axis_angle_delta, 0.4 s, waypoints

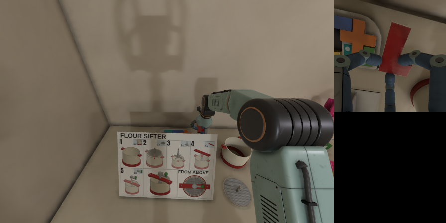R 594 -1 82, 19 0 -98, -32 -95 -6, 31, tips 0 -25 133, 20 11 133, -20 11 132. Base. Camera 63 210 628, 80 0 -59, 0 -100 0

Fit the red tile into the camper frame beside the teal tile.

position: -0.1 4.8 0.1; rotation: -0.15 -0.04 0.99 32.0; gripper: 1.6; thumb: 0.0 0.4 -0.2; index: -0.7 -0.3 -0.4; middle: 0.6 -0.3 -0.3
base: 0.0 0.0 0.0
